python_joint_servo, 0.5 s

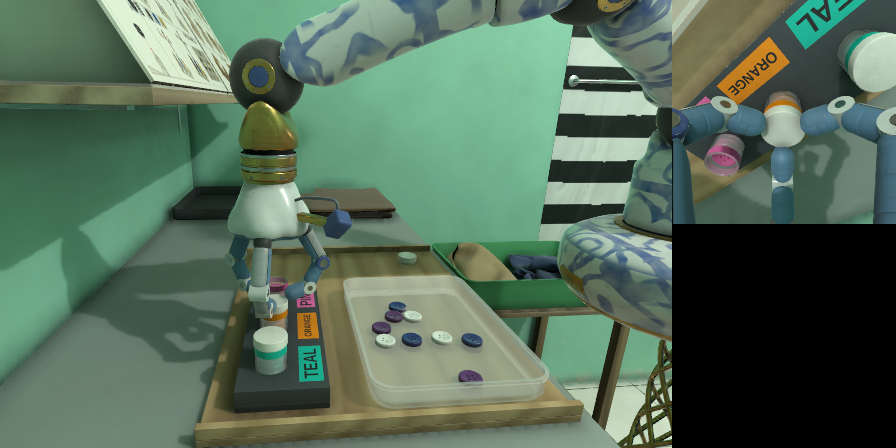R joints -33 63 -38 62 36 66 -30, 642 151 862, 1 0 -100, 89 45 0, 28, tips 0 -23 130, 20 10 130, -19 9 131. Torso joints 525. Base. Camera 570 592 1092, 0 -96 -28, -100 0 2
arm.servo_j([-0.571, 1.092, -0.658, 1.083, 0.631, 1.152, -0.523])
arm.gripper.move(0.028)
arm.move_thumb(0.000, -0.023, 0.130)
arm.move_index(0.020, 0.010, 0.130)
arm.move_middle(-0.019, 0.009, 0.131)
torso.move(0.525)
base.move(0.000, 0.000, 0.000)

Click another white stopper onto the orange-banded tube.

arm.servo_j([-0.569, 1.089, -0.654, 1.084, 0.625, 1.157, -0.521])
arm.gripper.move(0.013)
arm.move_thumb(0.000, -0.002, 0.118)
arm.move_index(-0.007, -0.003, 0.109)
arm.move_middle(0.007, -0.004, 0.109)
torso.move(0.524)
